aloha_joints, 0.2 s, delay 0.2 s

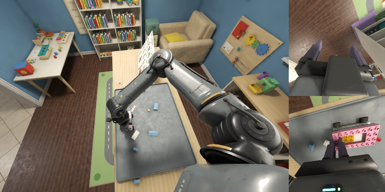R joints 86 31 -117 103 -63 -10 -63, 421 -161 94, 0 0 -100, 69 -73 0, 14. L joints -11 110 -51 106 -25 5 101, 207 611 97, 0 0 -100, 0 -100 0, 94. Torso joints 558. Base. Head -55 58. Camera 200 -57 827, 31 -44 -85, -82 -58 0
[-0.200, 1.916, -0.895, 1.844, -0.437, 0.092, 1.764, 1.00, 1.495, 0.547, -2.034, 1.802, -1.097, -0.172, -1.098, 0.15, 0.558, 0.000, 0.000, 0.000, -0.958, 1.007]

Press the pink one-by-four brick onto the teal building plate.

[-0.200, 1.917, -0.896, 1.844, -0.437, 0.092, 1.764, 1.00, 1.485, 0.546, -2.038, 1.795, -1.088, -0.179, -1.105, 0.00, 0.558, 0.000, 0.000, 0.000, -0.958, 1.007]
